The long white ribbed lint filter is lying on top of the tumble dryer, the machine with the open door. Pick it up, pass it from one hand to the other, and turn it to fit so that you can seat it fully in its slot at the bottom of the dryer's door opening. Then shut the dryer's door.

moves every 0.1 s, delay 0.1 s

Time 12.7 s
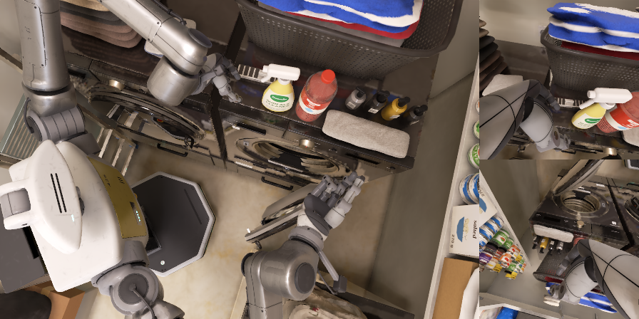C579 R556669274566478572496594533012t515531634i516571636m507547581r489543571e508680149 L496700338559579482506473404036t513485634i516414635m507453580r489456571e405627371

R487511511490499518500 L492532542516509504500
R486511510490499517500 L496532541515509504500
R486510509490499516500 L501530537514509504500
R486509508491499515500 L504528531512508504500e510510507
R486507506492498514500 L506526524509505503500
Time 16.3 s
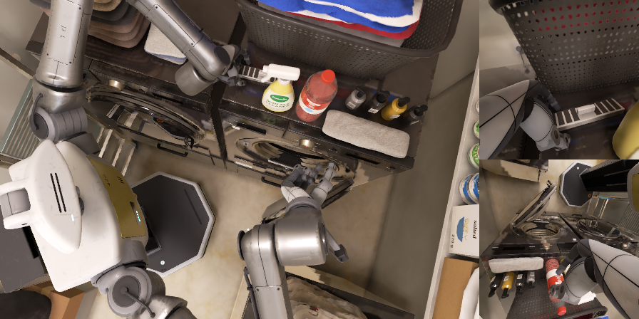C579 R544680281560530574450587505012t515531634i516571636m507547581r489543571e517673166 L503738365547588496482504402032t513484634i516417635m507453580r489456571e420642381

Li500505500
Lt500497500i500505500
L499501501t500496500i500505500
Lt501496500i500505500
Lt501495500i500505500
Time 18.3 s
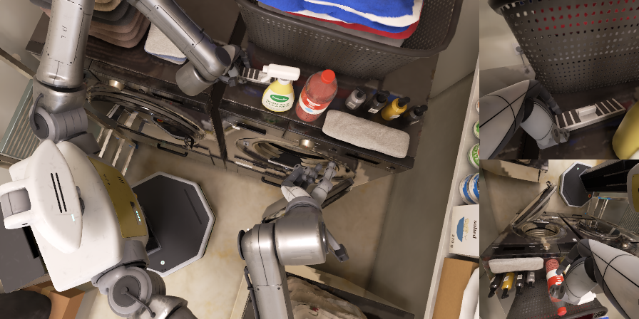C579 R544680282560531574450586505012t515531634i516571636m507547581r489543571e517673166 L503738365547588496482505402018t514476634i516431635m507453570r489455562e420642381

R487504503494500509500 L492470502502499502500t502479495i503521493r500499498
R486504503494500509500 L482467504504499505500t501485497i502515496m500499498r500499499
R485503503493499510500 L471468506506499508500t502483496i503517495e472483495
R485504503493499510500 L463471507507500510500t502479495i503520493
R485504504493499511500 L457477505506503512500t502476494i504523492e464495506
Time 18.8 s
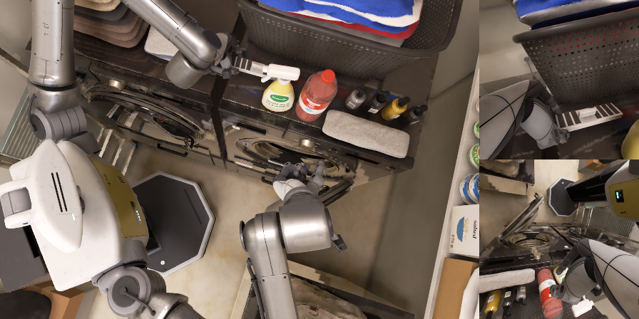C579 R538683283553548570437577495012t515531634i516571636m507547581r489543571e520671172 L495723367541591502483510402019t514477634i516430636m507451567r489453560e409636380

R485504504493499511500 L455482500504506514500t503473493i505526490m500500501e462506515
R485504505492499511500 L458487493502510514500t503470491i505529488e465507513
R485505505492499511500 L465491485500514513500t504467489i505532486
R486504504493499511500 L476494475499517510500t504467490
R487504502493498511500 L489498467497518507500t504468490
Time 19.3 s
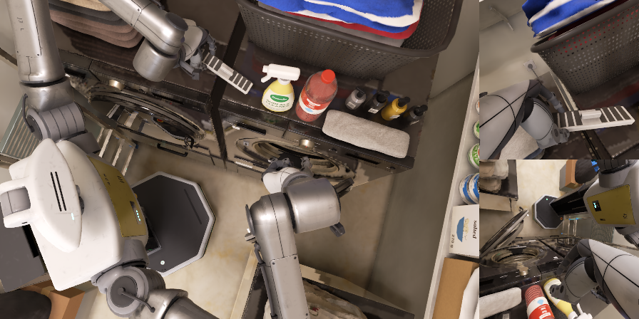C579 R530687285541566563423562485012t515531634i516571636m507547581r489543571e522669180 L475716364520598502465509407018t514476634i520431636m507451568r489453560e390636384

R488503501493498511500e504497516 L503501461496519504500t504467490i504531487
R488504502494498510500e504497515 L514503458496519501500t505466489
R489504503495498509500e504499514 L521504457496517497500t505466489
R489503503495497509500 L525505457495516495500t504466489
R489503502495497509500 L526506458495515494500t504467489e531496489
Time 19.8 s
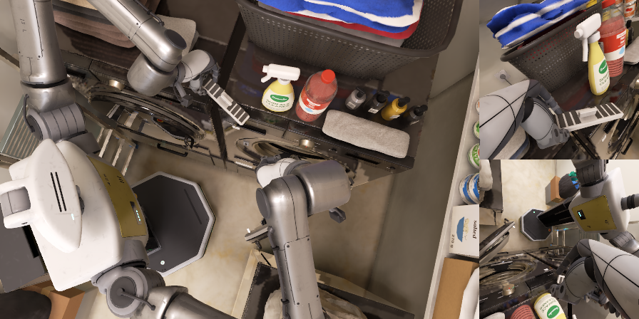C579 R524690286526579556414545476012t515531634i516571636m507547581r489543571e524667187 L480717343517598491438504422019t514476634i517431635m507451568r489453560e394634382

R490504502495497509500 L526506459496514492500t504467489e533496487
R490506503495497509500 L526507458496514490500t504467489e534498487
R491506503495496509500 L525508458496514490500t504467490e535502488
R491509504494495510500 L526508459496515489500t504467490e536505490
R491512504493495511500 L528509464496515487500t504467489e536510493
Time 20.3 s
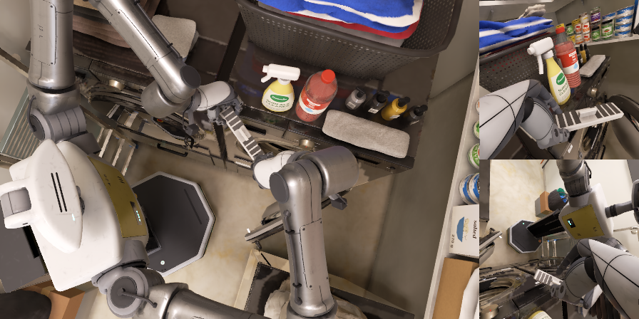C579 R519693287509586550410529467012t515531634i516571636m507547581r489543571e527669194 L494721322526594481421510439019t514476634i517431635m507451568r489453560e411632375

R492518507493494511500 L531510476496514487500t504467489e531516501
R492523508494494510500 L531509488496512489500t504467489e525521508
R494526511495496507500 L522506497497507492500t504467489e515518510
R495526512 L510502501498503495500t504467490e507511507
R495523510 Lt504467490
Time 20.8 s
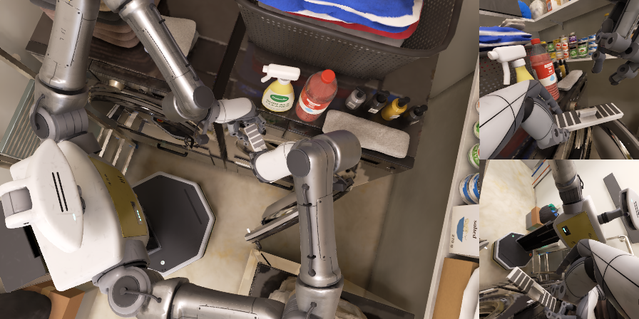C579 R515704291491591540410509457012t515531634i516571636m507547581r489543571e530674203 L509725314537588470413521455019t514476634i517431635m507451568r489453560e425638374

R495518507501500499500 L497498499t504467489
R496511504 L497499498t504467489
Lt504467489
Lt504467490
L499499500t504467490
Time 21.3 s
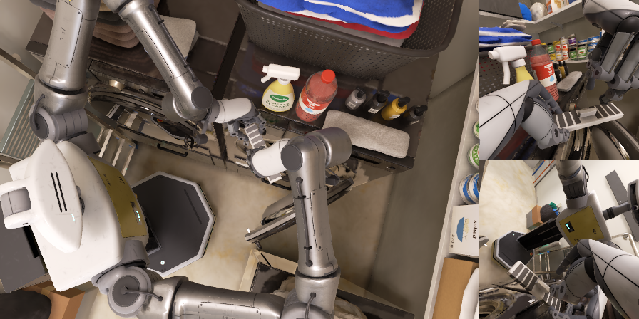C579 R514711294491591540410510457012t515531634i516571636m507547581r489543571e532679205 L509725313538587470414522455019t514476634i517431635m507451568r489453560e425639375

R499500500 Lt504467489
R499504500501500500500 Lt504467489
R499508501503500501500 Lt504467489
R499512502504500501500 Lt504467489
R500514502505499501500 Lt504467489
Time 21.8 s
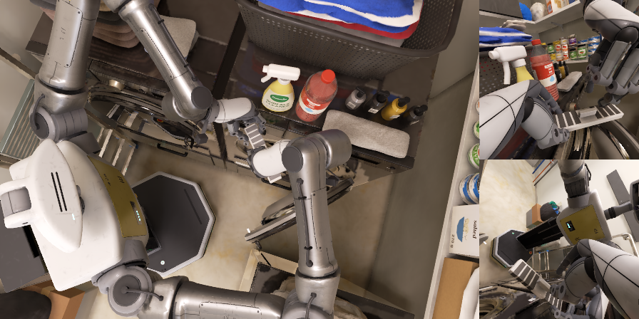C579 R514713295490590543410511457012t515531634i516571636m507547581r489543571e532680204 L509725313538587470414522455019t514476634i517431635m507451568r489453560e425639375

R500515503505499501500e502511496 Lt504467489
R499514503505499501500 Lt504467489
R498513504 Lt504467489
R498511504502500500500 Lt504467489
R498509504 Lt504467489
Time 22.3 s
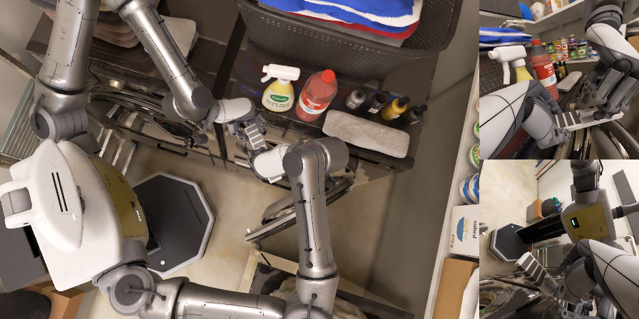C579 R514721297488587549411512457012t515531634i516571636m507547581r489543571e533686202 L509725313538587470414522455019t514476634i517431635m507451568r489453560e425639375

R498507504 Lt504467489
R498504502 Lt504467489
R498501501 Lt504467489
Lt504467489
Lt504467489
Rt500501500i500497500 Lt504467489
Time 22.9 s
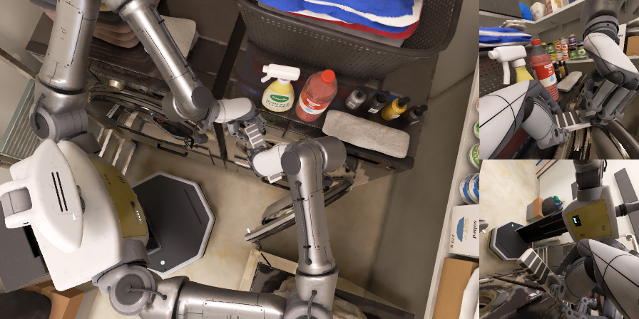C579 R514724298488586549410512457012t515531634i516571636m507547581r489543571e534688203 L509725313538587470414522455019t514476634i517431635m507451568r489453560e425639375

Rt501505500i501494500 Lt504467489
Ri501494500 Lt504467489
Ri501494500 Lt504467489
Rt500499500i500494500 Lt504467489
Ri500494500 Lt504467489
Ri501494500 Lt504467489
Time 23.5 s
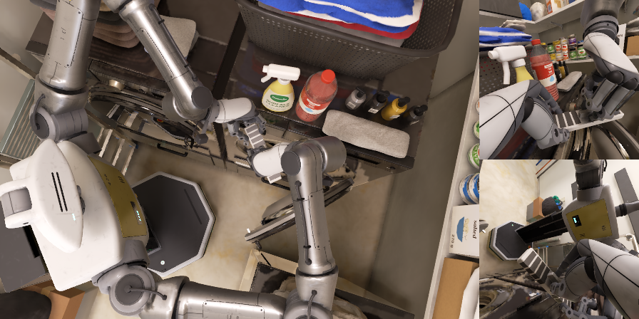C579 R514724298488586549410513457004t516534634i517562636m507547581r489543571e534688203 L509725313538587470414522455019t514476634i517431635m507451568r489453560e425639375

Rt500503500i501496499 Lt504467489
Rt501513497i502487495m500500498r500500498 Lt504467490
Rt502524492i504477489m500500496r500500497 Lt504467489
Rt503530487i506471483r500500497 Lt504467489
Rt503528488m500500497r500500497 Lt504467489
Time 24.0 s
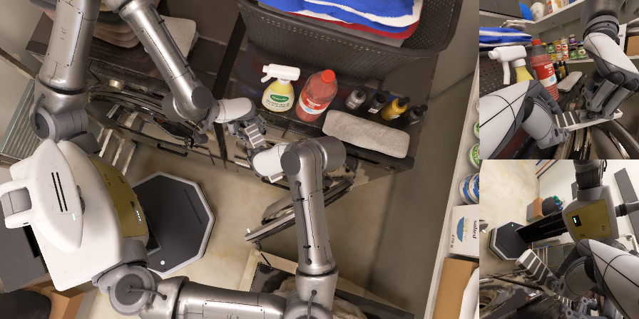C579 R514724298488586549411512457000t516538634i518556635m507547578r489543569e534688203 L509725313538587470414522455019t514476634i517430636m507451568r489453560e425639375

Rt503529487i506470484m500500497r500500497 Lt504467489
Rt503529488m500500497r500500497 Lt504467489
Rt503528488m500500497r500501497 Lt504467489
Rt503528487m500500497r500501497 Lt504467489
Rt503529487i506470483m500500497r500501497 Lt504467489
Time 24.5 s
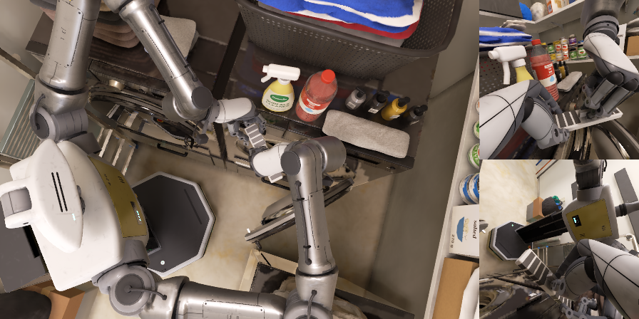C579 R514724298488586549410512457000t517538633i518556635m507547573r489544564e534688203 L509725313538587470414522455019t514476634i517430636m507451568r489453560e425639375

Rt503529487m500500497 Lt503475493i504524491
Rt502528488m500500497r500501498 Lt501491499i501509498
Rt503529487m500501498 Lt500501500i499500500
Rt503529487m500501498r500502499 Li500499500
Rt503529487m500501499
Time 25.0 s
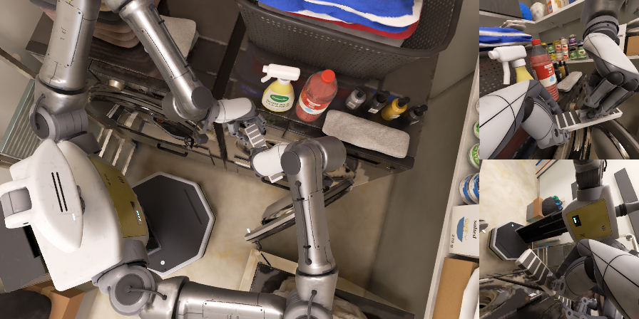C579 R514724298488586549410512457000t517538633i518556635m507548568r489546561e534688203 L509725313538587470414522455021t514478634i516429636m507451568r489453560e425639375

Rt503529487 Lt500500499i501500500
Rt503529487 Lt500502500i500498500
Rt503529487 Lt499505500i500492500m500501504r500501503
Rt503529487 Lt499507500i500488499m500501506r500503506
Rt502529487 Lm500500506r500503507
Rt502529487 Lt500501500m500500506r500502507
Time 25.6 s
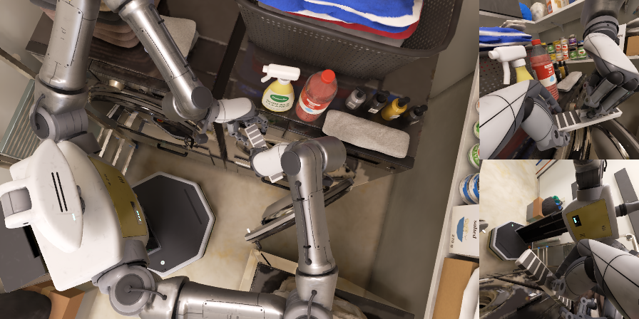C579 R514724298488586549410512457000t517538633i518556635m507549568r489547560e534688203 L509725313538587470414522455030t513483634i517420636m507452572r489455563e425639375

Rt502529487 Lm499501506r500500505
Rt502529487 Lt500498500r500500503
Rt502529487 Lr500500502
Rt502529487 Lm500500501
Rt502529487
R498499499t502529487 L498498501
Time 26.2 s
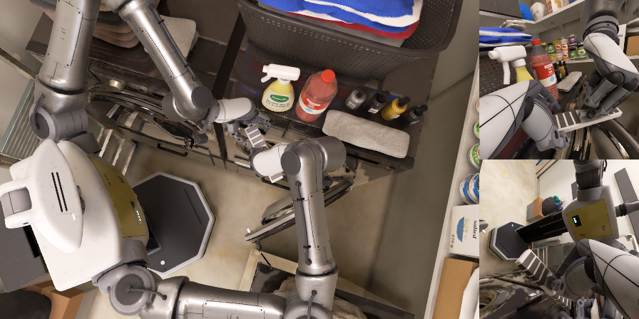C579 R514724298488586549410512457000t517538633i518556635m507549568r489547560e534688203 L509725313538587470414522455032t513483634i517415635m506453580r489457571e425639375

R496499498499500500500t502529487 L495489504
R493500497498500498500t502529487 L491479507500500501500
R488506498495500496500t502529487 L487470510
R483515500493501495500t502529487 L484465513501499500500e462487505
R479525502492502493500t502529487e501498512 L481460516503498499500e457487504
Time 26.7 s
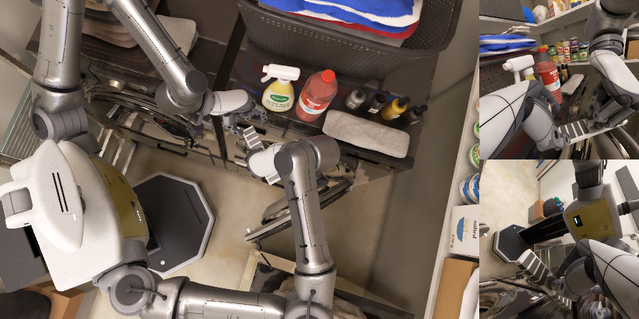C579 R511726297491589545411513457000t517538633i518556635m507549568r489547560e533687203 L505716317538588470414521454032t513483634i517415635m506453580r489457571e416636377

R478532502492502492500t502529487e501500514 L479458519504497500500e455490505
R477539503492504491500t502529487e502504517 L478459519506497500500e457493505
R476545505492505490500t502529487e502508520 L480463518508497500500e463496503
R477550505493506490500t502529487e502512521 L485469515509497499500e474497500
R479551505495507491500t502529487e502516521 L490476513510498499500e483497498
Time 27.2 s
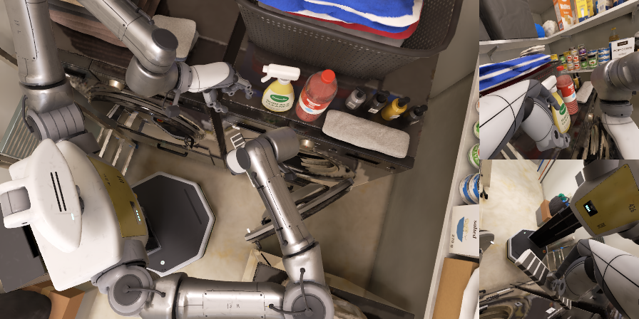C579 R501746299508595532411521460000t517538633i518556635m507549568r489547560e534688211 L495696326540590481416527452032t513483634i517415635m506453580r489457571e393631379

R482553505496508492500t502529487e502519521 L496485509510499499500
R483554506498509492500t502529487 L500493506508500500500
R484554506499510493500t502529487 L501497502505500500500
R485554506500510494500t502529487
R485554506501510495500t502529487
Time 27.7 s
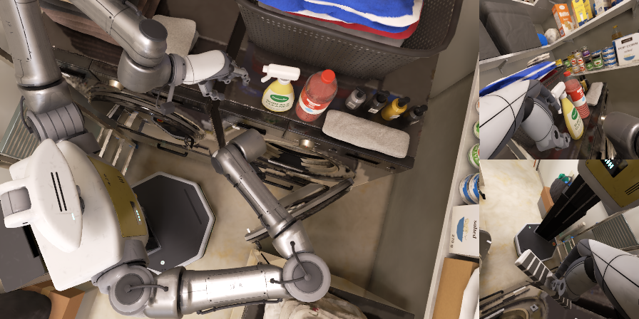C579 R493774302526594523409531473000t517538633i518556635m507549568r489547560e535698222 L494691331541591492417534455032t513483634i517415635m506453580r489457571e388630378

R486554506501511495500t502529487
R486554507502511496500t502529487
R487554507503511497500t502529487
R488555507504512498500t502529487
R488555507504513499500t502529487i506470483
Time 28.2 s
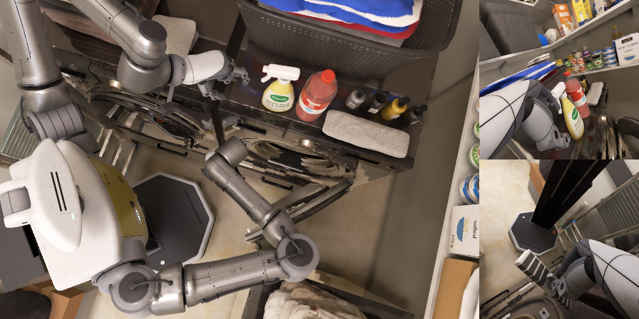C579 R486802306536592518408538491000t517538633i518556635m507549568r489547560e533718230 L494691331541591493417534455032t513483634i517415635m506453580r489457571e388629377

R488555506505513500500t502529487
R489555506506513500500t502529487
R489555506508515501500t502529487
R489555506509516502500t502529487
R490552505510516503500t502529487
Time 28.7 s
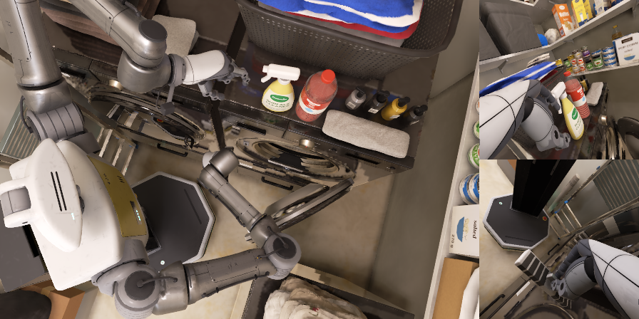C579 R481831310539591516408536517000t517538633i518556635m507549568r489547560e526745229 L494691331541591493417534455032t513483634i517415635m506453580r489457571e388629377

R491548504510516503500t502529487
R493543503511516504500t502529487
R495537502512516504500t502529487
R497531500512516503500t502529487
R499525499513516503500t502529487
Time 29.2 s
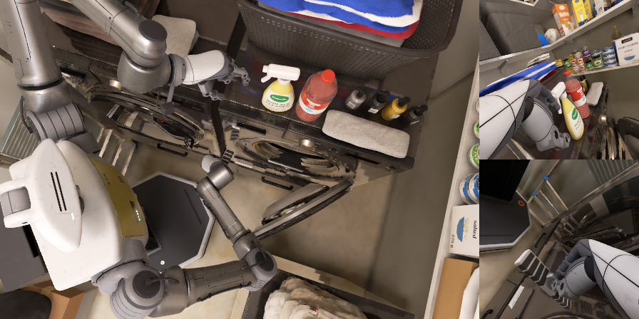C579 R477853313537590521415524548000t517538633i518556635m507549568r489547560e511772217 L494691331541591493417534455032t513483634i517415635m506453580r489457571e388630377

R501519498513516503500t502529487
R503515497513516503500t502529487
R506509496513516502500t502529487
R509505495512516501500t502529487
R511500494512516500500t502529487
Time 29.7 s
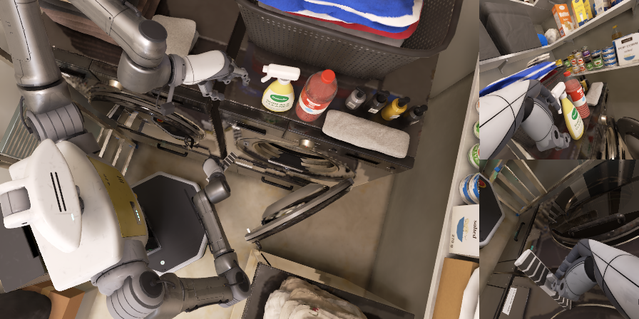C579 R478860313539587529431506572000t517538633i518556635m507549568r489547560e492789201 L494691331541591493417534455032t513483634i517415635m506453580r489457571e388630377

R514496494512517499500t501529487
R518492494511517498500t501529487
R521489493510517498500t501529487
R525486493510518497500t501529487
R528483493509519497500t501529487
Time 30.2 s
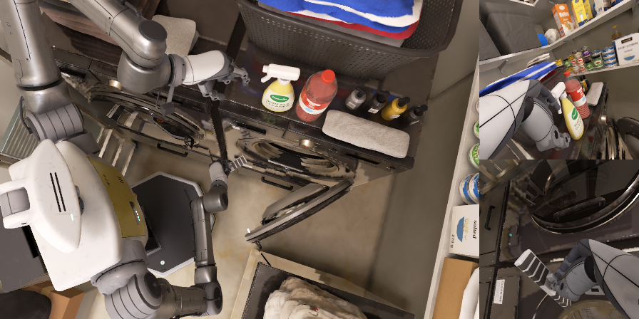C579 R486856311547582533455491589000t517538633i518556635m507549568r489547560e470798189 L494691331541591493417534455032t513483634i517415635m506453580r489457571e388630377

R533482493507519497500t501529487
R537482493505520497500t501529487
R542483494504520497500t501529487
R546484495503520498500t501529487
R551488497501520500500t501529487
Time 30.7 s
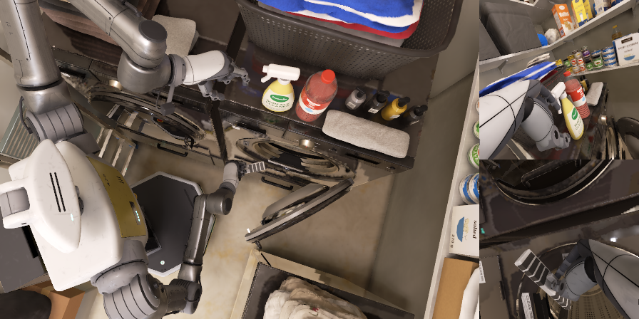C579 R505847309559577524485481597000t517538633i518556635m507549568r489547560e451804191 L494691331541591493417534455032t513483634i517415635m506453580r489457571e388630377

R554494499499520503500t501529487
R555501502498519506500t501529487e518500535
R553508504497517508500t501529487e538494529
R547514506497513509500t501529487e550489522
R541517506497510509500t501529487e550485519
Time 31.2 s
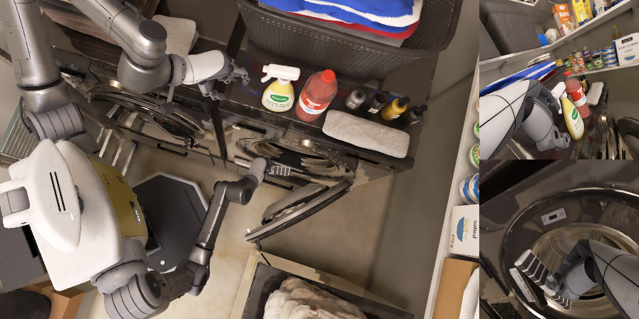C579 R531848310556583504518484597000t517538633i518556635m507549568r489547560e457804206 L494691331541591493417534455032t513483634i517415635m506453580r489457571e388630377

R532517506498507509500t501529487e539486519
R525515506498505509500t501529487
R518514506499504508500t501529487
R514511506499502506500t501529487
R508507504500501503500t501529487
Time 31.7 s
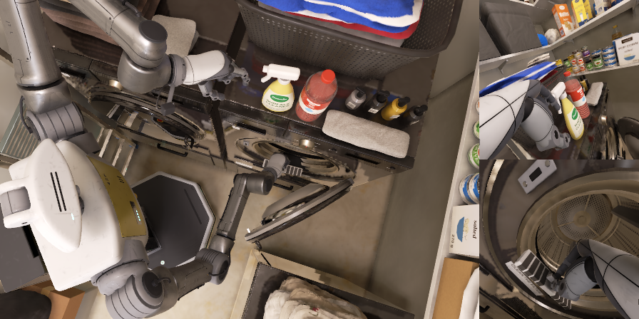C579 R545857313543590495530491595000t517538633i518556635m507549568r489547560e474798216 L494691331541591493417534455032t513483634i517415635m506453580r489457571e388629377

Rt501529487
Rt501529487
R499498498500500500500t501529487
Rt501529487
Rt501529487
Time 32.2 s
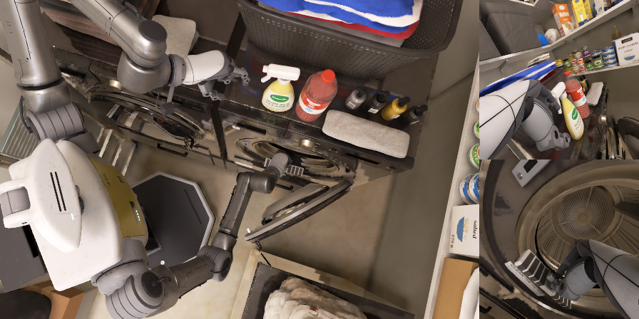C579 R546858314541591495530492595000t517538633i518556635m507549568r489547560e476797219 L494691331541591493417534455032t513483634i517415635m506453580r489457571e388629377

Rt501529487
R500499500t501529487
Rt501529487 L499500498
Rt501529487 L499500497
Rt501529487
Rt501529487
Rt501529487
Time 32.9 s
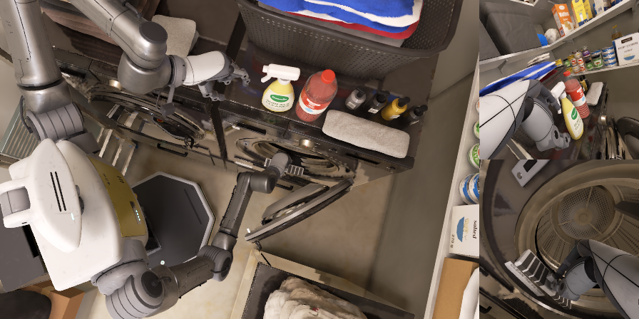C579 R546858314541591495530492595000t517538633i518556635m507549568r489547560e476797219 L494691331541591493417534455032t513483634i517415635m506453580r489457571e389629377

Rt501529487
R501499502t501529487
R504500507500501501500t501529487
R507500513500501502500t501529487
R509501516500501503500t501529487 L499499499
R511502517500501502500t501529487
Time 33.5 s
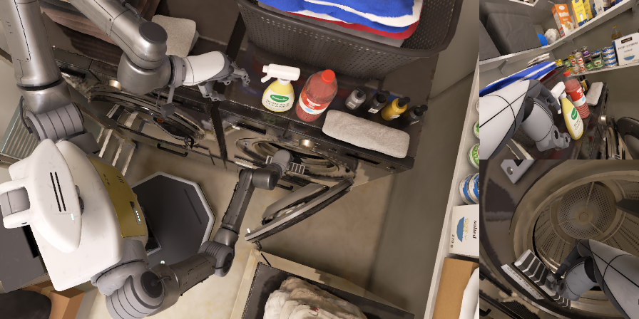C579 R549859318539592494531492595000t517538633i518556635m507549568r489547560e478796223 L494691331541591493417534455032t513483634i517415635m506453580r489457571e389629377

R514505517500502502500t501529487
R514509514t500529487
R512513509500501501500t500529487
R508515503t500529487
R505514500t500529487
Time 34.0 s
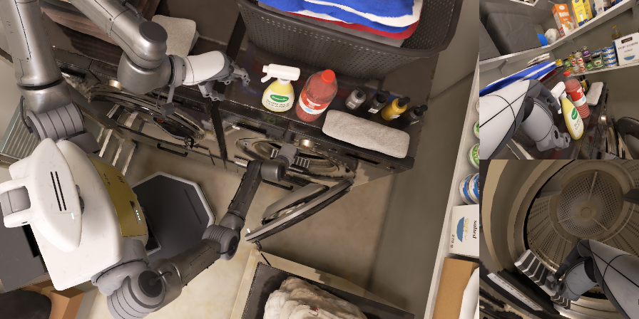C579 R555864325536593493534494594000t517538633i518556635m507549568r489547560e482790236 L494691331541591493417534455032t513483634i517415635m506453580r489457571e389629377

R501512499t500529487
R500510499t500529487
R499509499t500529487
R499508499t500529487
R499506498t500529487
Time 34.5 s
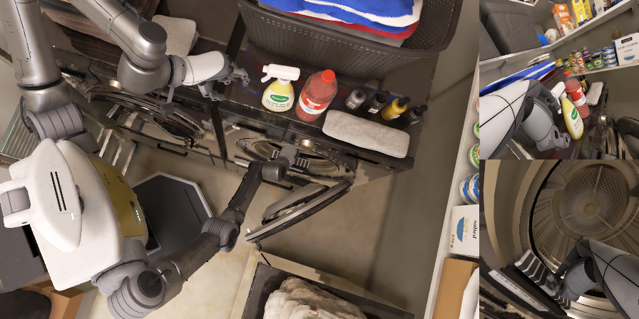C579 R556870325536593493534494594000t517538633i518556635m507549568r489547560e482788242 L494691331541591493417534455032t513483634i517415635m506453580r489457571e388629377

R499505498t500529487
R499502499t500529487
Rt500529487
Rt500529487
Rt500529487
Rt500529487
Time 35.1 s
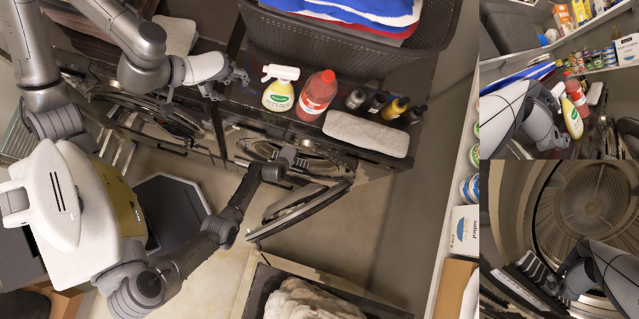C579 R556872325536593493534494594000t517538633i518555635m507549568r489547560e481788245 L494691331541591493417534455032t513483634i517415635m506453580r489457571e389629377

Rt500515495i503484493
R499500499t500501500i500500501
Rt500499500i499500500
R499499499i499500500
Rt500500499i500500499
Rt500500499i500501499
R499495500t499496500i499505499m500500501
R500487502t498492500i498513499m500500502r500498505
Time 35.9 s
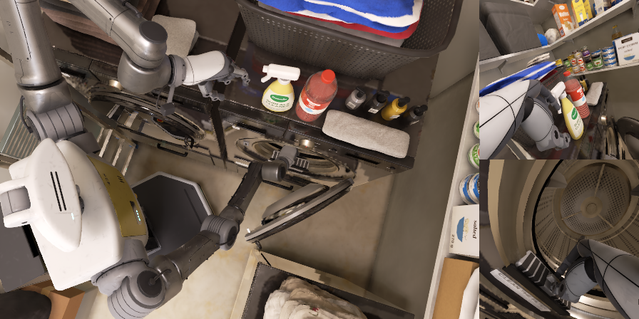C579 R556872325536593493534494594002t516535633i518558635m507549568r489547560e481788244 L494691331541591493417534455032t513483634i517415635m506453580r489457571e389629377

R499482501t499493501m500499507
R497482496t500498501i499507501m500499504r500499506
R492484487t500502501m500499507r500499506
R485486479m500500506
R477484474500502499500t500502500m500500506r500499503
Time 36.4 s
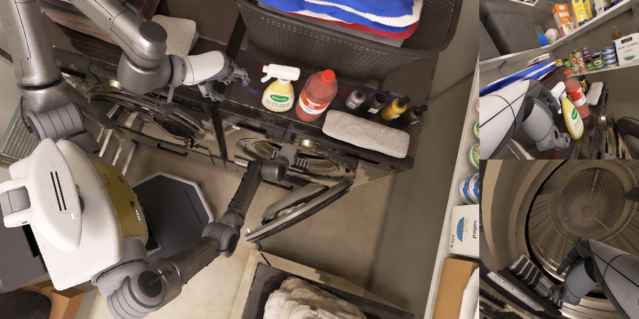C579 R555865324536593493534494594013t515529634i516571635m507547574r489545568e482791236 L494691331541591492417534455032t513483634i517415635m506453580r489457571e388629377

R471475473502504497500e478519458
R471463474504506495500t500501500e483515454
R475455476506508493500r500500501e487510457
R481450477507508493500
R486449477508507493500
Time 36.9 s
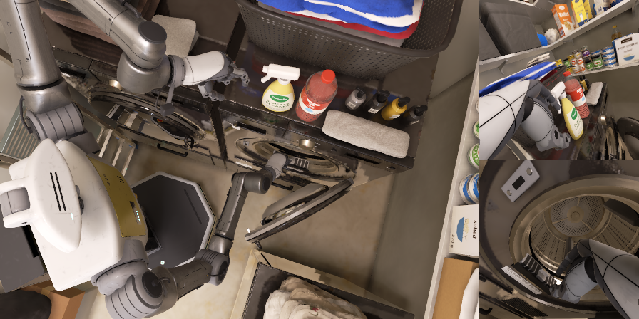C579 R542850312542591495540486591011t515531634i516570635m507547580r489544571e473799214 L494691331541591493417534455032t513483634i517415635m506453580r489457571e388629377

R490448477508507494500
R493447477508507493500
R496445477509506493500e489502481
R498446477509506493500e491501482
R499446477509506494500
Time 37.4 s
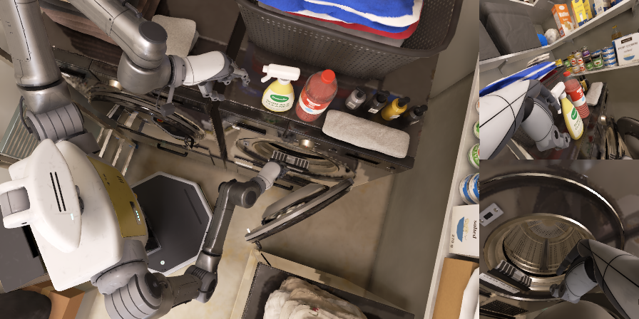C579 R538823300552585504547468582011t515531634i516570635m507547580r489544572e464802200 L494691331541591493417534455032t513483634i517415635m506453580r489457571e389629377

R501446477510506493500
R502447475510506493500
R503448474510506493500
R504449472511506493500
R506450470511507494500e497499489
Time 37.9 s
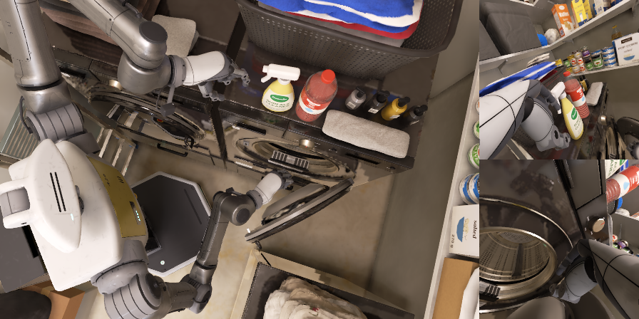C579 R539795289561578512551449570011t515531634i516570635m507547580r489544572e459802193 L494691331541591493417534455032t513483634i517415635m506453580r489457571e389629377

R507453466511507494500e497498487
R509456462512507494500e495498487
R511462458512508495500e491499485
R513468453512509496500e489499484
R514478450512509497500e483498482
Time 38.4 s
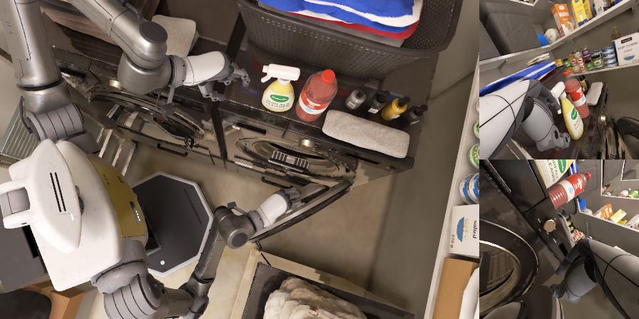C579 R543772271570569520552432551011t515531634i516570635m507547580r489544572e456801186 L494691331541591493417534455032t513483634i517415635m506453580r489457571e389629377

R515491446512509500500
R513506447513508503500
R510522451512507506500
R505536462511506508500
R499544476510504509500
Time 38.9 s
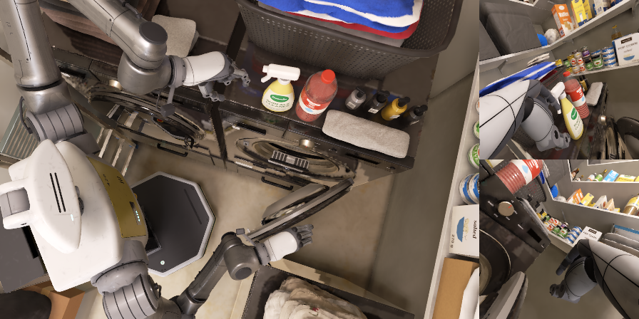C579 R550770246571566525560425528011t515531634i516570635m507547580r489544572e444800175 L494691330541591493417534455032t513483634i517415635m506453580r489457571e389629377

R493545488509502509500
R491539497507501508500
R491532501505501507500
R491527503504501506500
R493519502503500505500
